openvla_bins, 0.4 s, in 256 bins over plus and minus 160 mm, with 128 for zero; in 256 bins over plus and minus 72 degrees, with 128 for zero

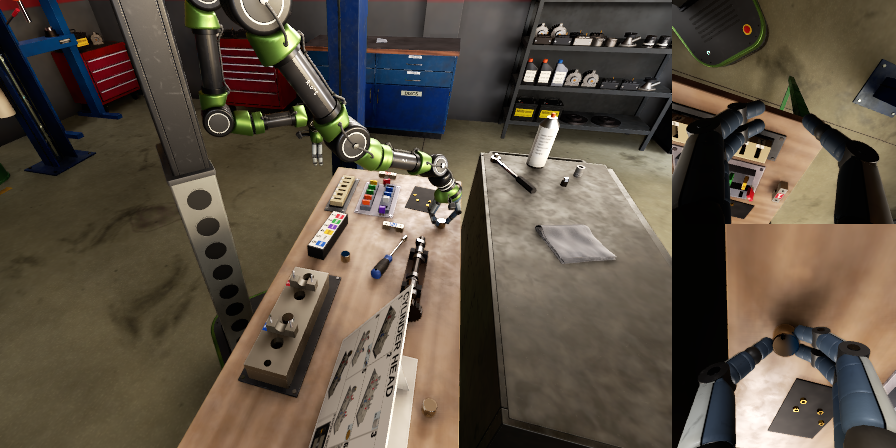R 383 -13 1246, 2 78 62, -100 2 0, 21, tips 0 -19 145, 12 19 147, -12 18 146. L -75 -279 1482, 3 79 62, 2 -62 79, 41, tips 0 30 146, 12 -29 147, -12 -29 147. Base. Camera 1599, -2 -79 -62

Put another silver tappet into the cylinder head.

128 125 125 128 128 128 13 128 128 128 128 128 128 128 128 128 128 128 128 128 128 128 84 128 128 128 128 128 128 128 128 128 128 128 128
